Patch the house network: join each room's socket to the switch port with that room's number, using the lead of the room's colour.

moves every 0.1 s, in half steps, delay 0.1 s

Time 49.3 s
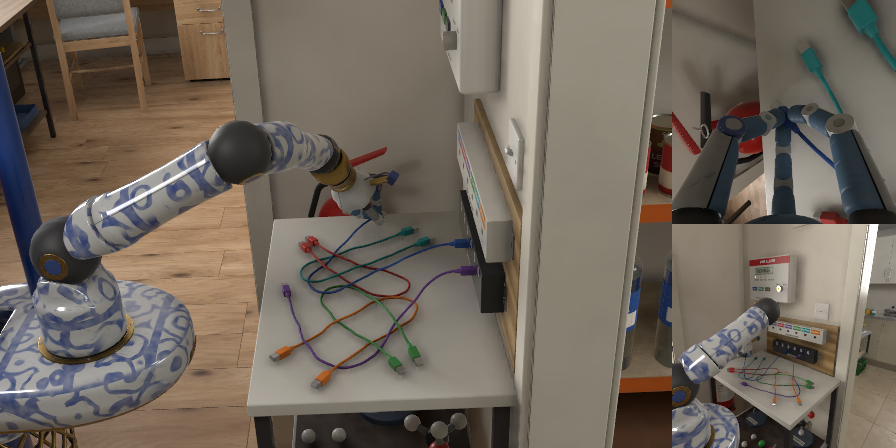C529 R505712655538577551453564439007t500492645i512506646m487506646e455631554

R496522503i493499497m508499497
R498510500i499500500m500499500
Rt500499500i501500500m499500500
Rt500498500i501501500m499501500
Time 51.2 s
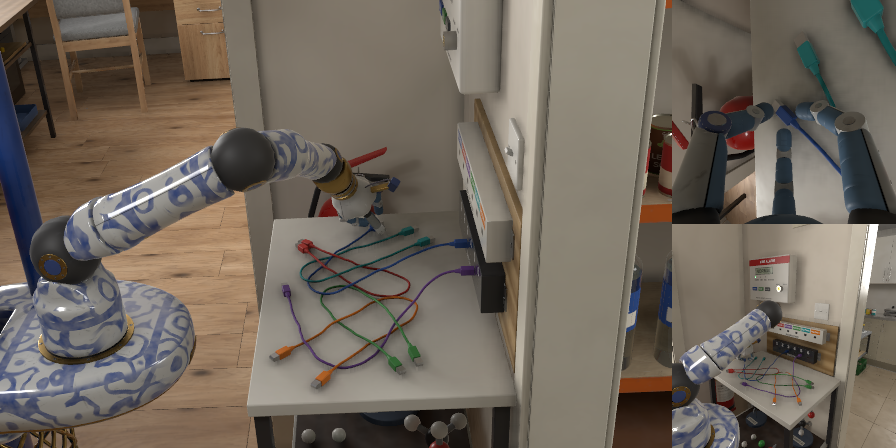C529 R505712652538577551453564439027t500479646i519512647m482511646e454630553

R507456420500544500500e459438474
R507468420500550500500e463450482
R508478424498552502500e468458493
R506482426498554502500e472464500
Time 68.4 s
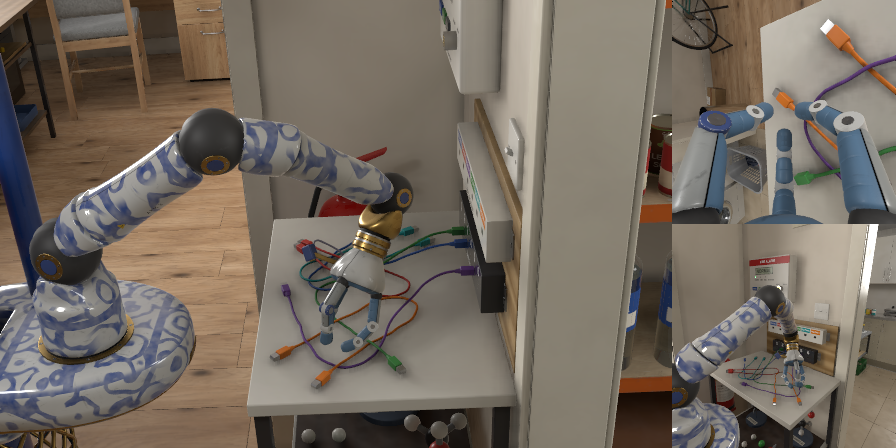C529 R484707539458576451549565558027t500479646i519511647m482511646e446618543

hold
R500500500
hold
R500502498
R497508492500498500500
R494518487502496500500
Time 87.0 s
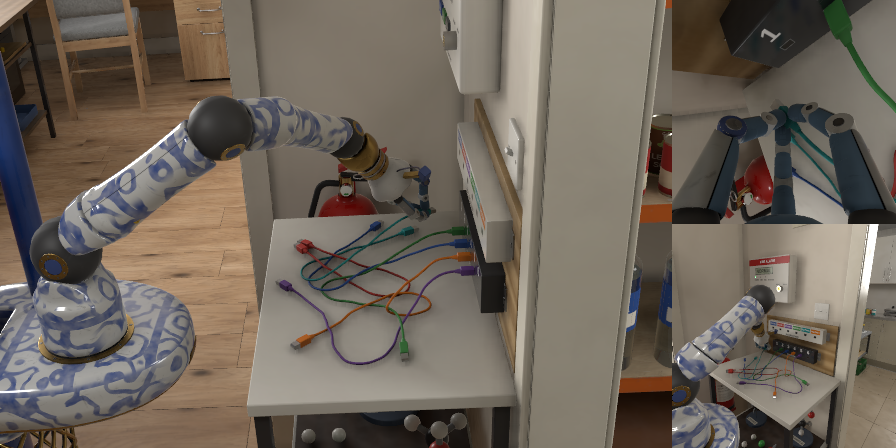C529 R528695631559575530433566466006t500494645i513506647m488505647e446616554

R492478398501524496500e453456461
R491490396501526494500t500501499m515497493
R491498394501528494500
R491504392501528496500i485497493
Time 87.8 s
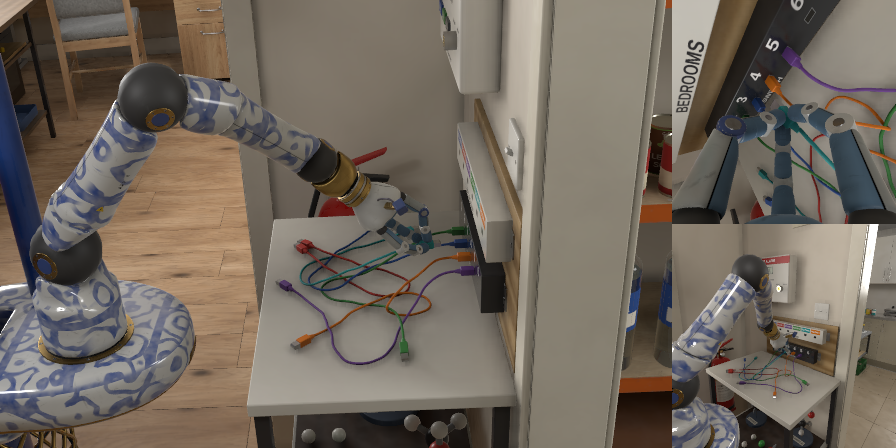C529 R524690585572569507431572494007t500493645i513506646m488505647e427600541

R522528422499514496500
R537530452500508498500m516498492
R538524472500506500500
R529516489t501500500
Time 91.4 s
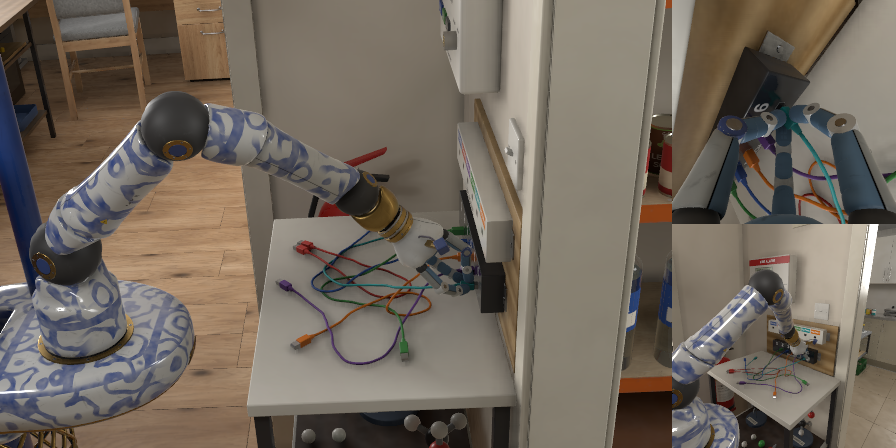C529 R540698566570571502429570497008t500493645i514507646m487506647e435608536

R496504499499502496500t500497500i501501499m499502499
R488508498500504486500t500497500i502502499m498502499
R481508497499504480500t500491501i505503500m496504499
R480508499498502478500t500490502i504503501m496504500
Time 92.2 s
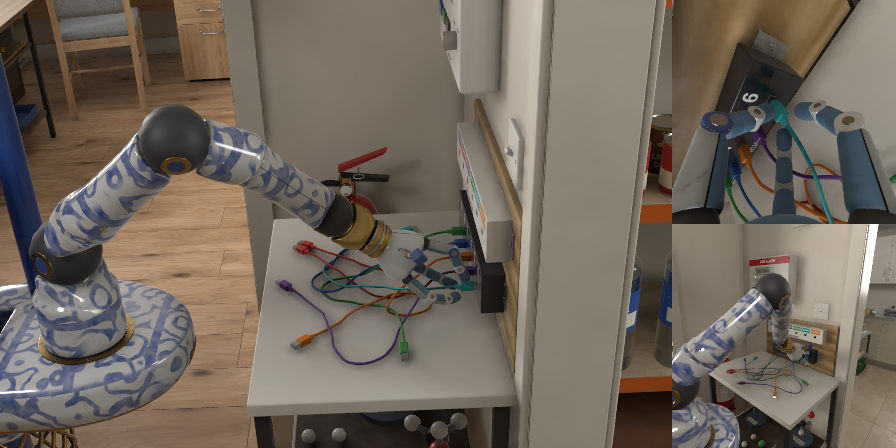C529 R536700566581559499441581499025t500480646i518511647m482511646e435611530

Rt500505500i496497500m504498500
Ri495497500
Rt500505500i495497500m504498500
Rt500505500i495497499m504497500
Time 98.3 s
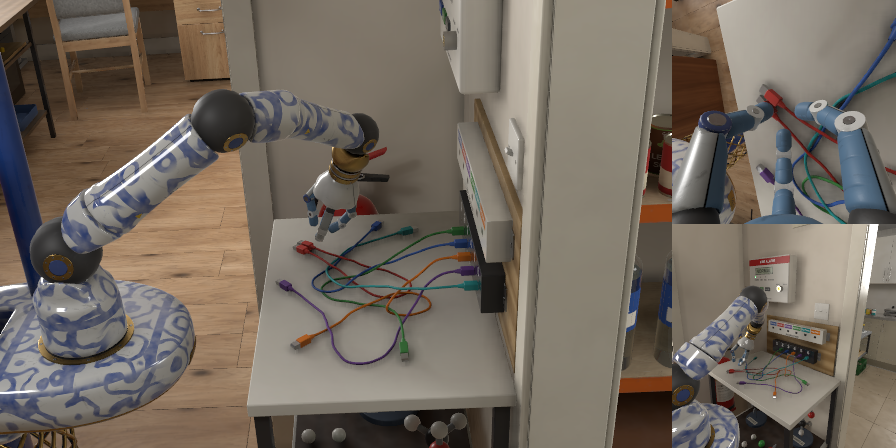C529 R479707635468591527569542442027t500479647i519511646m481511646e447619564

R496510501
R492520503500502500500
R492528503498504498500
R494530503
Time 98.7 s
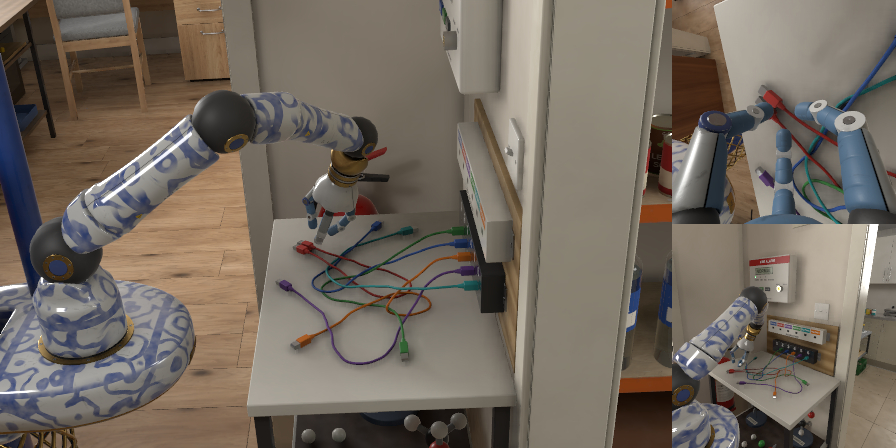C529 R478710635468591527569542441027t500479647i519511646m481511646e447619565

R496526503
R498520500
R498514500
R500510500
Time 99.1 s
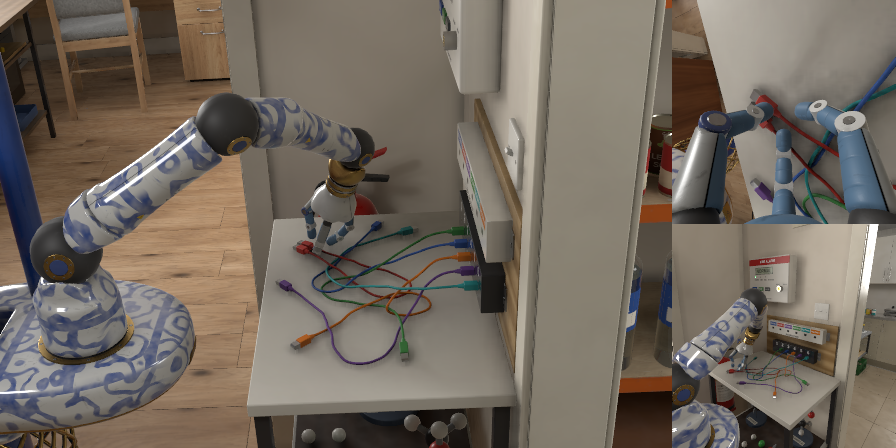C529 R477715636469591527569541440027t500479647i519511646m481511646e448621566

R503506504
R505500507500502500500
R508498513505506503500
R511498517507512507500
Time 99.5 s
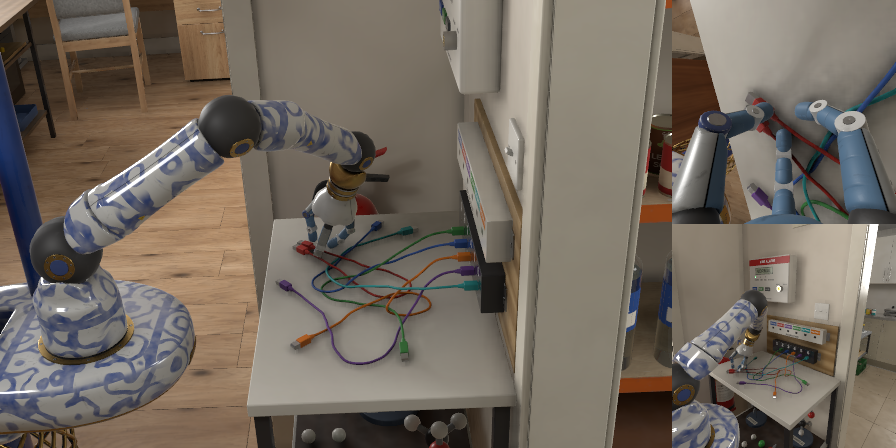C529 R478716637469591527568541440027t500479647i519511646m481511646e449622567

R513500516510514511500e516524485
R511500517512516512500
R508500515512514510500
R506498513509512507500
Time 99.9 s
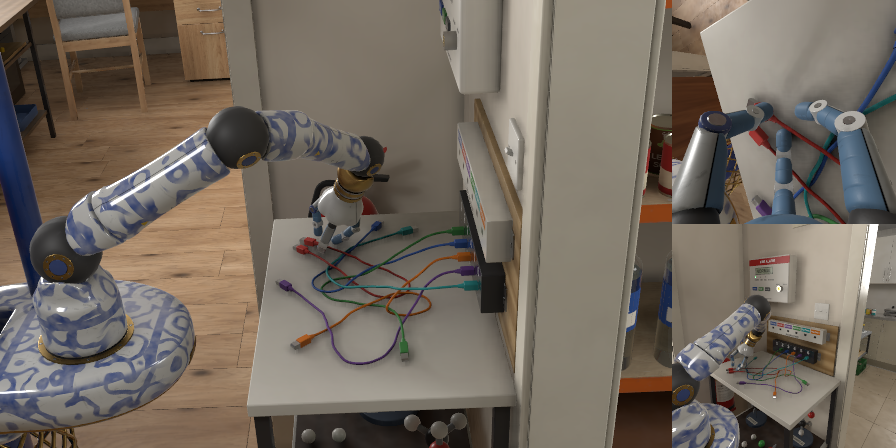C529 R480716641465586536559550436027t500479647i519511646m481511646e452626564

hold
hold
R500500502
hold
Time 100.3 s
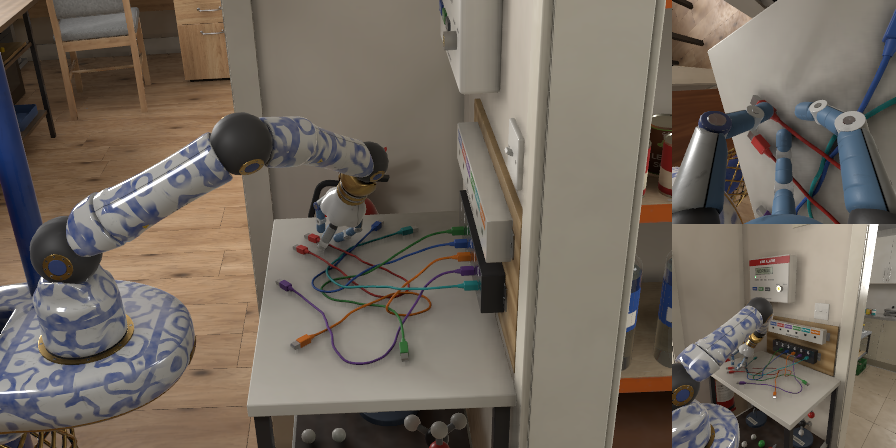C529 R481716643465584542554554436027t500479647i519511646m481511646e453628563

hold
hold
R490490502507496505500
R481486505512490510500
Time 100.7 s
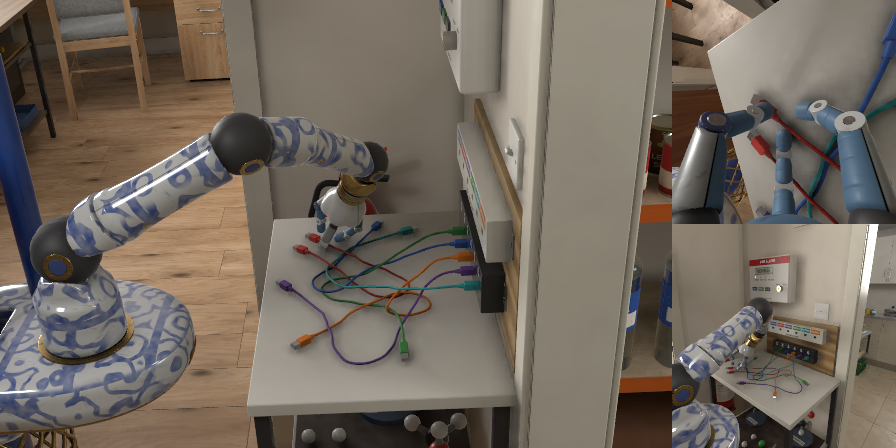C529 R481716643464583542554555436027t500479647i519511646m481511646e453628563

R477496508512490512500
R478508512510492511500
R482512511507496505500
R487510508
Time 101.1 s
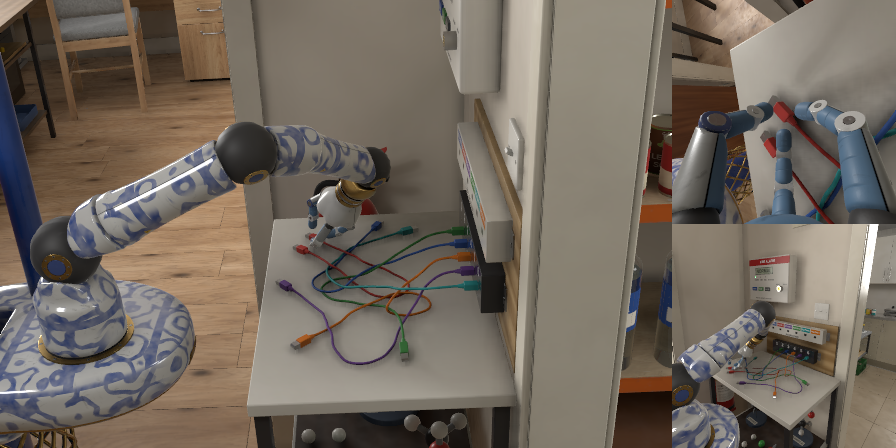C529 R476715645456577546553564444027t500479647i519511646m481511646e455632562

R494506503
hold
hold
Rm500501501
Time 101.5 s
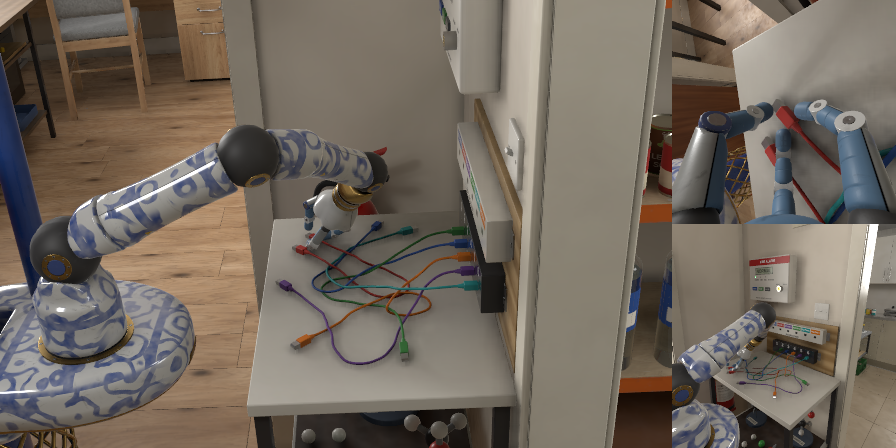C529 R475716646455576547553565445027t500479647i519510646m481510646e455632562

Ri499501501
R500500502500502500500
R500502502t500503500i498500501m502500501
Rt500505500i496498500m505499500
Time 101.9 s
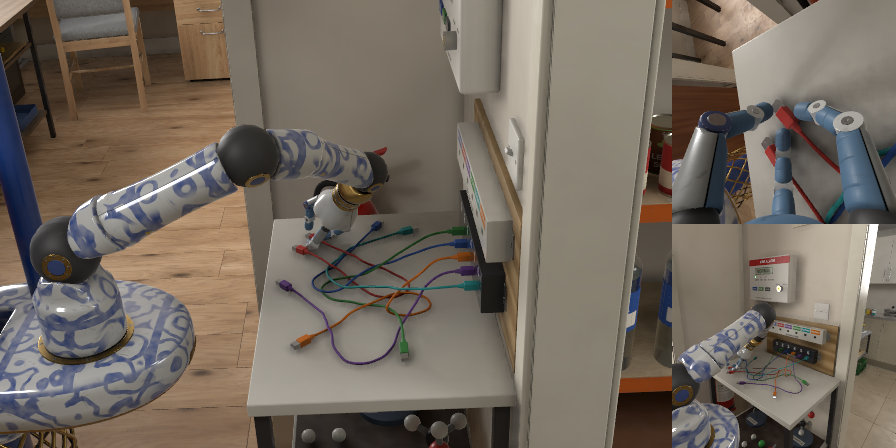C529 R475716646456576547553565445026t500479647i518510646m481510647e455632561

Rt500505500i496498500m505498500
Rt500505500i495498500m505498500
Rt500505500i496498500m505498500
Rt500505500i500501500m501500500
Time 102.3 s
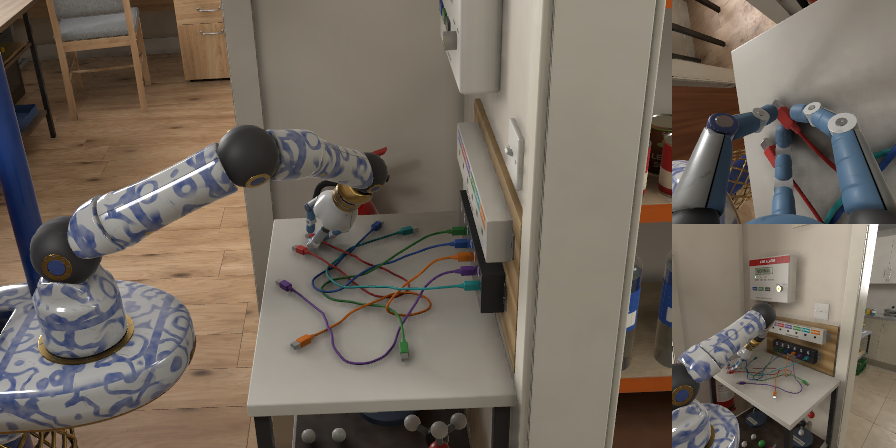C529 R475717646456576547553565445015t500485647i514507647m486507647e455632561

Rt500505500i500501500
Rt500505500
Rt500505500
Rt500501499i497499499m503499499
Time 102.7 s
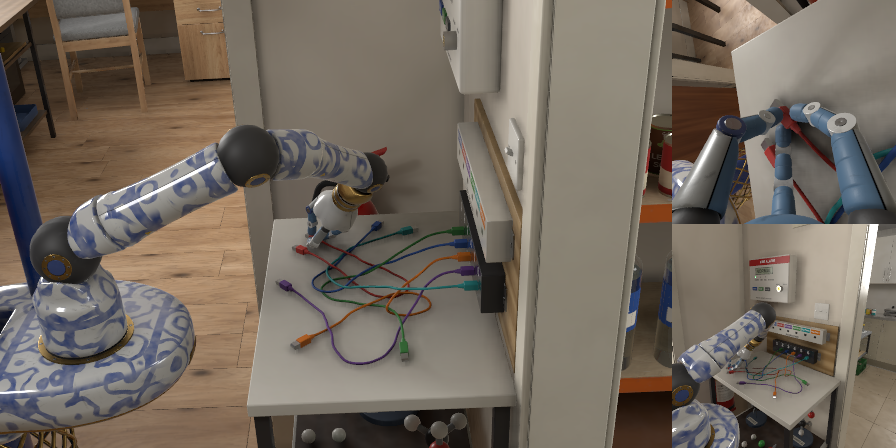C529 R475717646456576547553565445011t500491647i514508647m486507647e455632561

Rt500503497i493496496m508496496
R500500500t500504497i491495496m509495496
Rt500505497m509496495
Ri490497495m510497495
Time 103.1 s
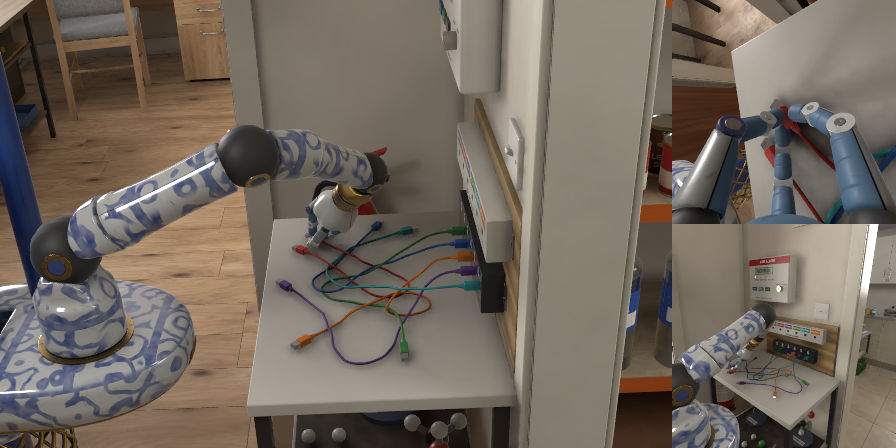C529 R475717646456576547553565445008t500492645i513506646m487505646e455632561

R500498500t500505498i489496495m511496495
R500490500t500505498i488496494m512496495
R500480500m512496494
R500468500i488496494
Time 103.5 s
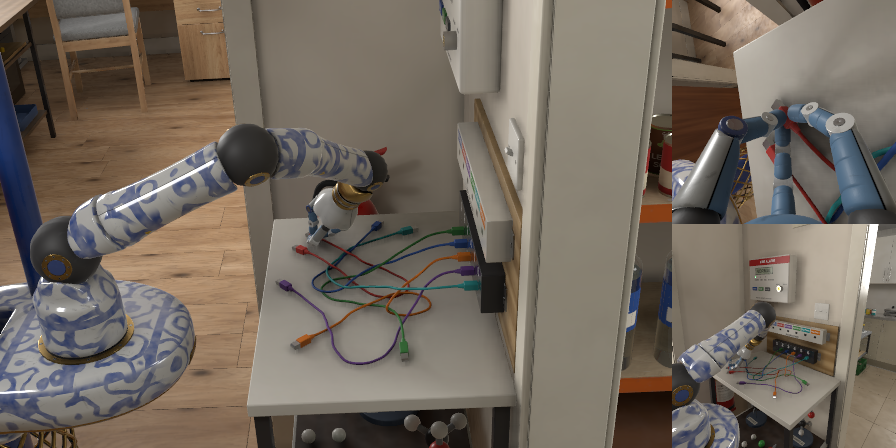C529 R475715646456576547553564445006t500494645i513506646m488505646e455631561

R500460500i487496494
R500472500
hold
R500500500m513497494
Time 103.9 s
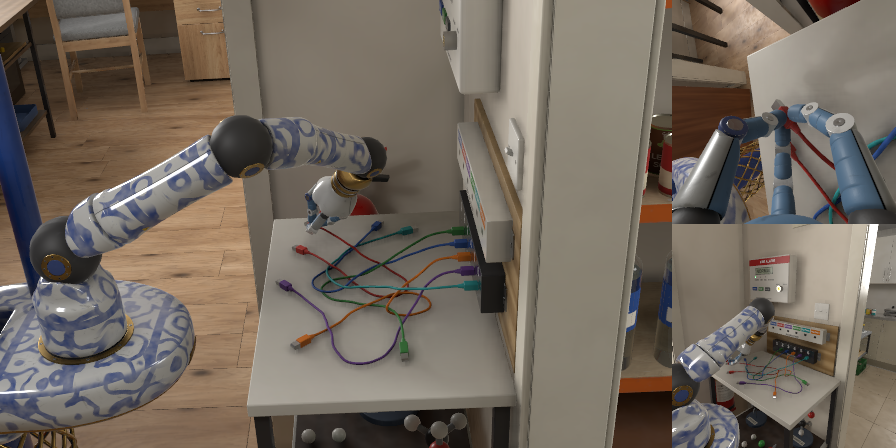C529 R475709646456576547553564444006t500494645i513506646m488505646e453628561

Ri487497493
R502496498500502500500t500503498
R508484497500506500500i487497494
R517470491500514502500
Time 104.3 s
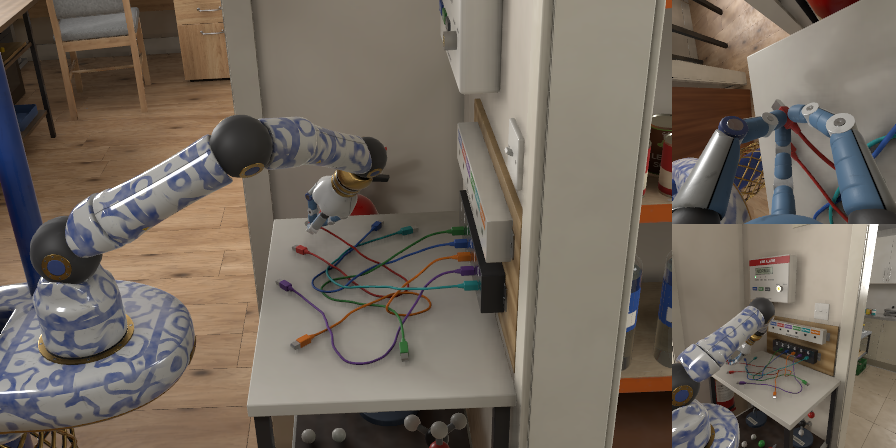C529 R475708646456576548552565444006t500495645i513506646m488506646e453628561

R532468485500528502500t500502499
R541474479502542502500
R543482479504550501500i486497493m513497493e481472456
R541488479504550501500e479472459
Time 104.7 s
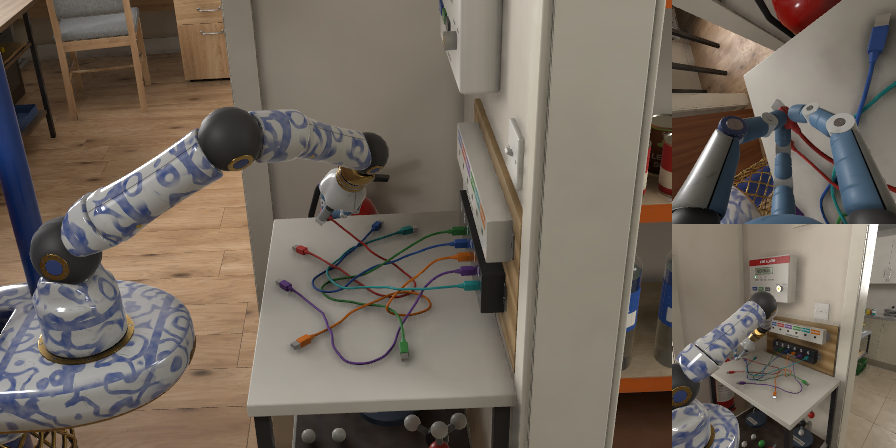C529 R483702643469575558536566434006t500495644i513506646m488506646e450623556

R538490482502550502500e477470469
R536490482502552500500t500501500i487497494
R534492482502552500500
R532492485502552500500
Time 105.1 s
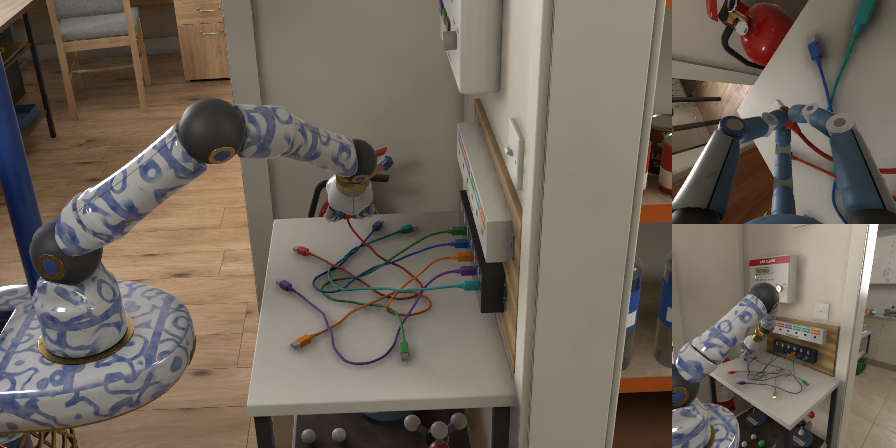C529 R492700639493574567507567426006t500494645i513506646m488506646e445616549

R530492487504550499500i486497493
R530492487504550499500
R530492485502550500500m514498493
R528492487502552498500
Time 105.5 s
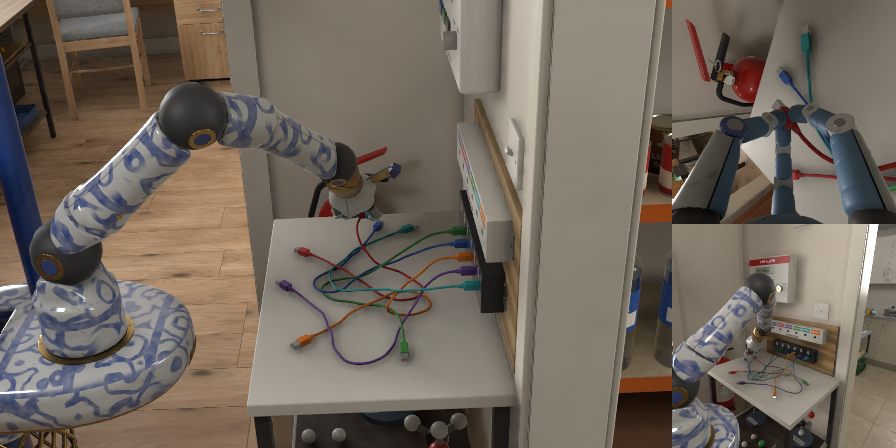C529 R500699636520572566479569431006t500494645i513506646m488506646e439609548

R529492489502552498500
R529492489502550498500
R531492489502550498500
R531492489502550498500t501500500i486498493
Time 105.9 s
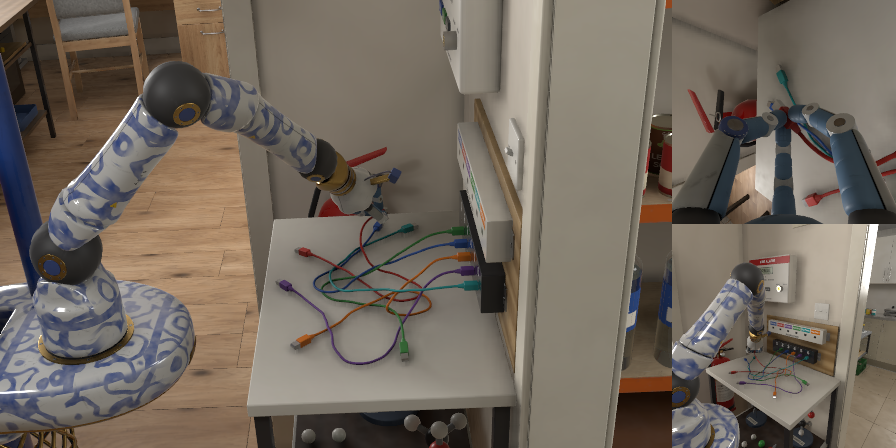C529 R508697632547571553453571448006t500494645i513507646m488506646e432602557

R531492489500552498500
R533494491500552498500
R535494490499552496500
R537498488498550498500
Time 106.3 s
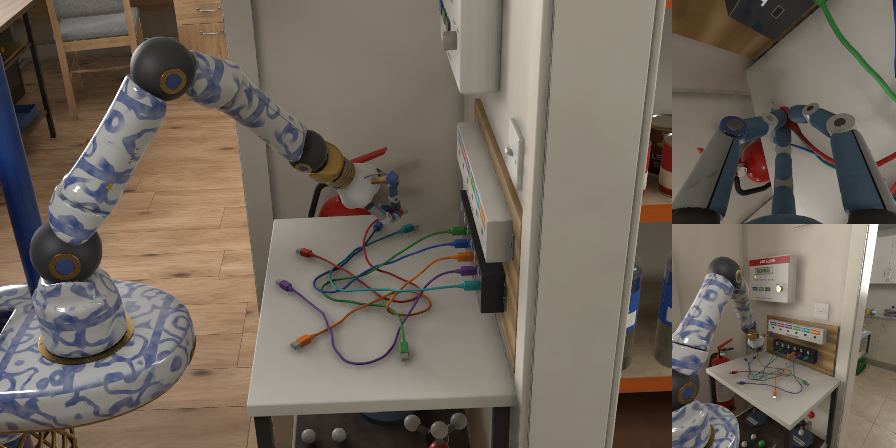C529 R515696629563570534438572467006t500494645i513507646m488506646e426599571

R536496494499544496500
R537492502501538494500
R536502496497534496500
R538512496498532498500
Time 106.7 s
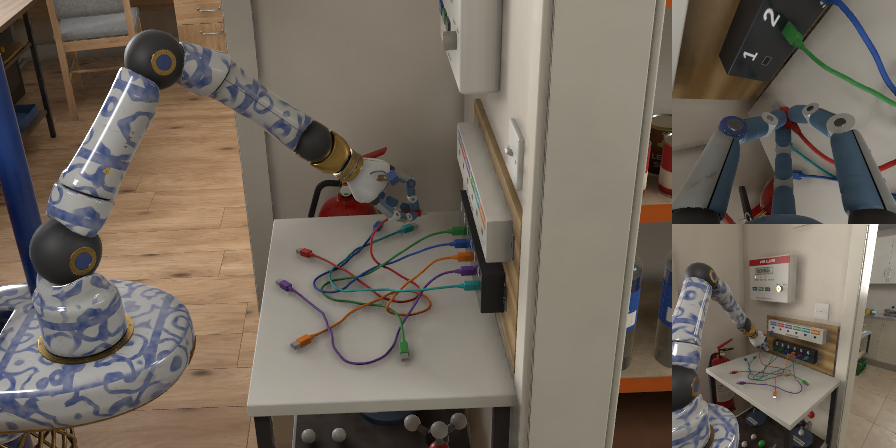C529 R525695627573568510433574490006t500494645i513507646m488506646e420603593

R540514500500528498500
R536514500500516500500
R528510500500506500500
R516504499
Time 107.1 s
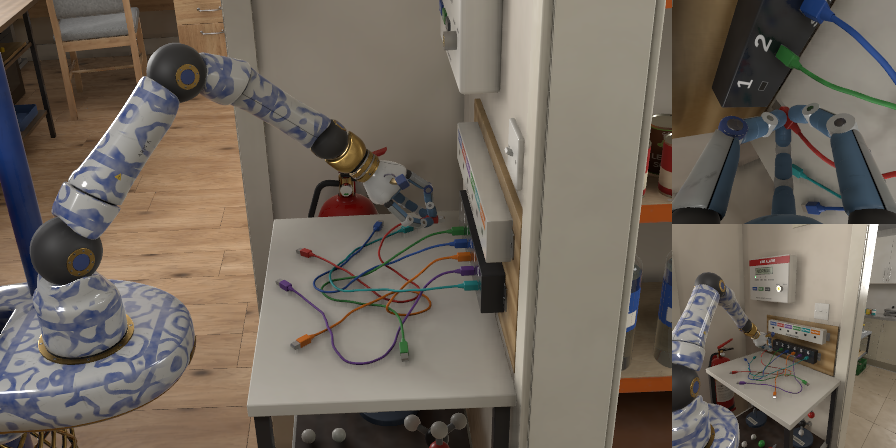C529 R532698626574568500432574499006t500494645i513507646m488506646e426609595

hold
hold
hold
R512496498498494500500
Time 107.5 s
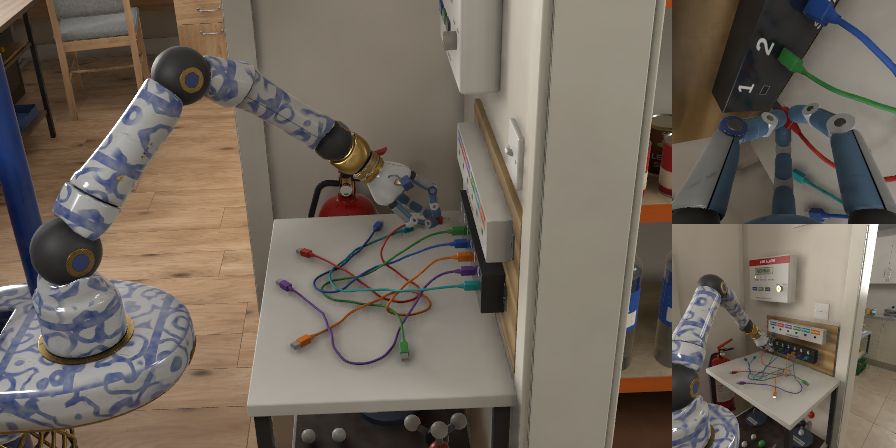C529 R533698626574567500433574499006t500494645i513507646m488506646e427610595

R524494496494492503500
R524496496496494503500
R518500499
R514500502
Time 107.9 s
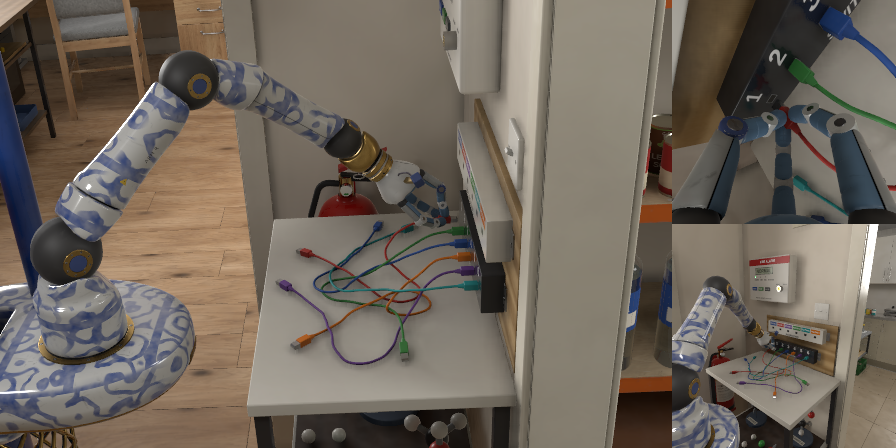C529 R538698625573568501432573495006t500494645i513507646m488506646e431611592

R514500500i486497493
R512500500
R510498500
R508498501
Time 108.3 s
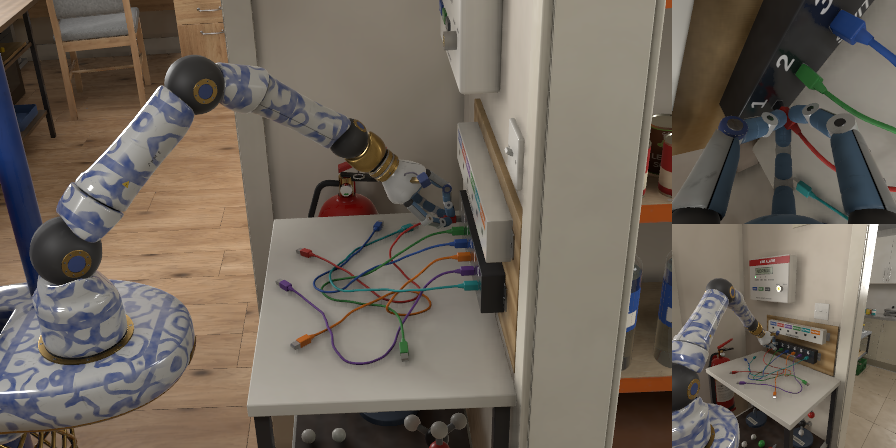C529 R540698626573568501432573495006t500494645i512507646m488506646e434613591

hold
R504502497
hold
hold
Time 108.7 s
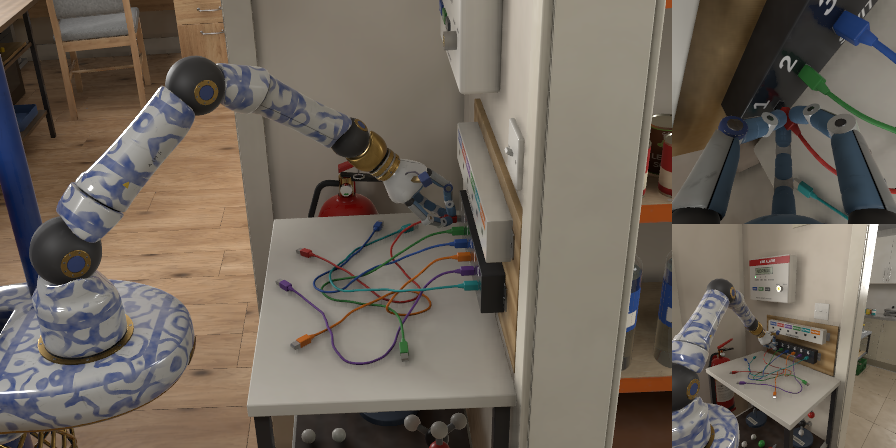C529 R541698626573568501432573495007t500494645i512508646m488506646e434613591

R506500499i485495492m517496492
Rt500501500i484494492m518496491
R508502499
hold
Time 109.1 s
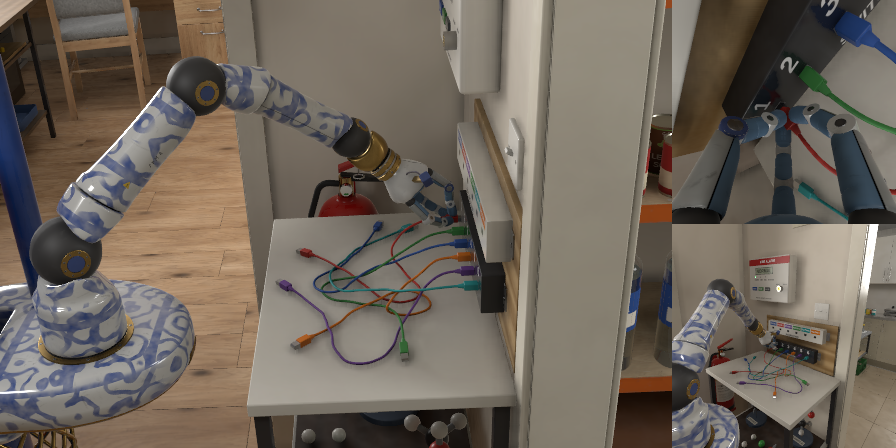C529 R541698626573568501432573495006t500495645i512508646m488506646e434614591

Rm518497491
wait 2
Ri491497496m509498496
R502500498i499500500m500499500
Rt500499500i501500500m499500500
R500504500500502498500t500498500i501501500m499501500
R490510500502504488500t500497500i502501499m499501499
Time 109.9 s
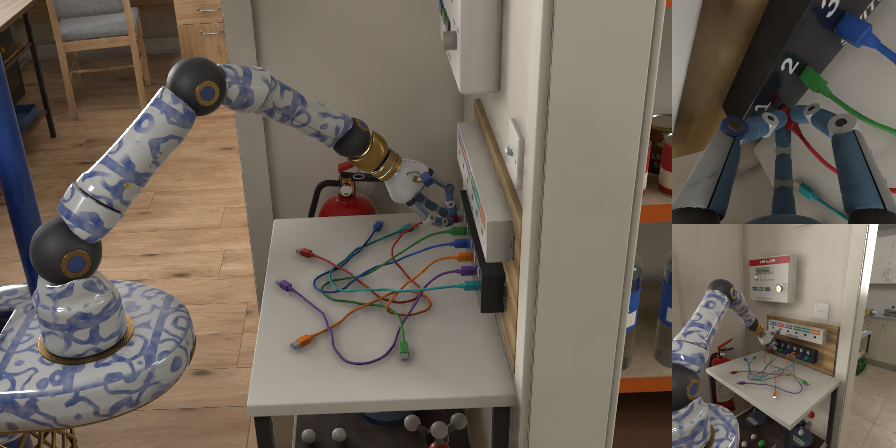C529 R541697626573568501432573495008t500495645i513508646m486507647e434613591

R478516500504506477500t500496500m498502499
R474510502505506481500t500488501i506503500m495504500e432516596
R486502502t500488500i504502501
R498500498i502501501m498502501
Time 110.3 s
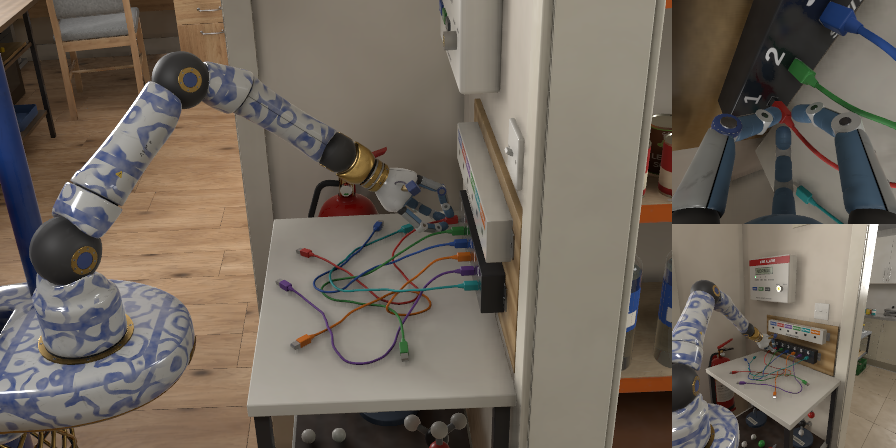C529 R538700626581559500441581499021t500485646i517510646m483510646e423616607

R500498498500500498500t500497500i499499500m501500500
R498498500t500503501i496498500m504498500
Ri496498500
Rt500504500i496498500m504498500
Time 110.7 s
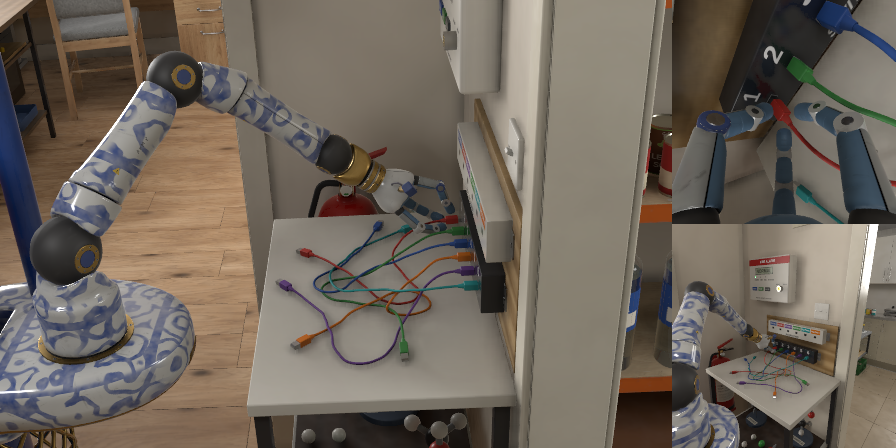C529 R537699626581558500442581499024t500479646i517510646m483510646e422616608

Rt500505500i496497500m504498500
Rt500505500i496497500m504498500
Rt500505500i496497500m504497500
Rt500505500i496498500m504497500
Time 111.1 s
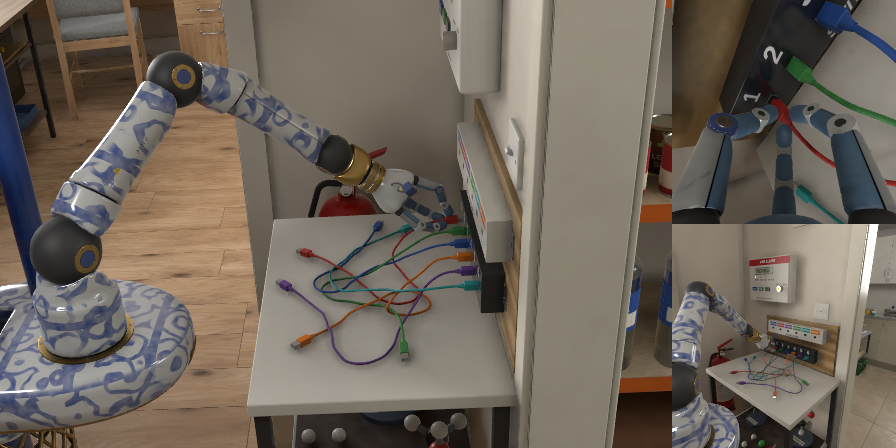C529 R538699626581558500442581499013t500485647i512507647m487508647e422616608

Rt500507496i491495495m509495495
Rt500509495i489494493m511494493
Rt500510495i487492492m513493492
R504498499t500510495i486492492m513493492
